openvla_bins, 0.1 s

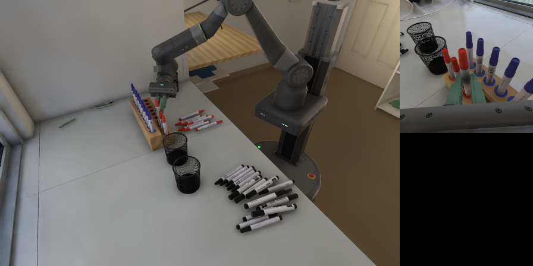R -167 -91 983, -12 94 -32, -99 -7 15, 12. Base. Camera 1503, -4 -76 -65

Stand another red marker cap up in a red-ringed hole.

128 130 129 128 128 128 1 128 128 128
